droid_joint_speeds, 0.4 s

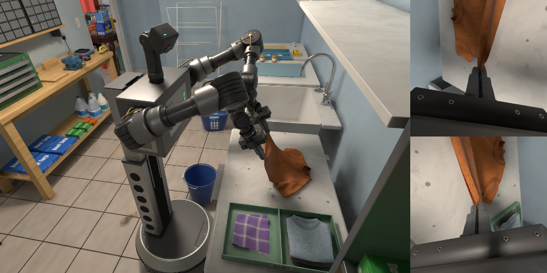R joints 118 -7 -119 111 -64 -13 116, 521 -2 1000, 52 0 -85, 85 0 52, 3. L joints 118 26 -124 130 -63 -25 99, 519 209 999, 51 0 -86, -86 0 -51, 3. Torso joints 741. Base. Camera 556 -858 1713, -27 77 -58, 95 30 -4

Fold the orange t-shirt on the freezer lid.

[-0.11, -0.07, -0.01, 0.16, -0.02, -0.07, 0.21, 1.00, -0.11, -0.08, -0.06, 0.18, -0.04, -0.12, 0.24, 1.00, 0.001, 0.000, 0.000, 0.000]
